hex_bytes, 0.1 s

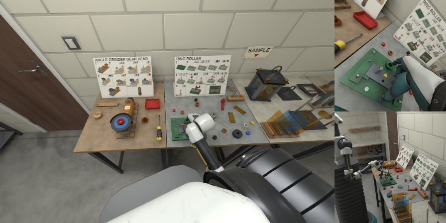R 139 641 383, -2 100 -1, -8 1 100, 72, tips 15 -12 123, 15 106 123, 6 44 76, -10 40 68, -22 39 62. Base. Head -22 52. Camera 701, 0 79 62, 100 0 0

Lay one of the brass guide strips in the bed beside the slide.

80080080080080080040F800800800800800800800800800800800800800800800800800800800800
